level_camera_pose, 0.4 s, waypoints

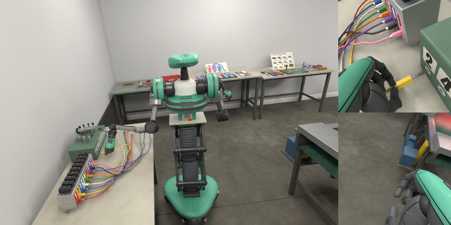R 495 732 1861, -9 94 32, 99 12 -8, 7, tips 18 31 106, 18 63 108, 6 43 74, -10 40 66, -22 39 60. L -591 921 1361, -33 94 8, -8 -11 99, 0, tips 18 -41 106, 18 -58 107, 7 -46 62, -10 -43 55, -23 -42 51. Base. Camera 1766, -4 40 91, 100 9 0
R624683715491594532599512492007t500500500i500500500m500500500r500500500l500500500 L352730590467594508492489599000t500500500i500500500m500500500r500500500l500500500 B500500500

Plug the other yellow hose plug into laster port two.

Rt500500501r500500499l500501499 L352730590467594508492488599000t502488492i503513493m500500499l501500500
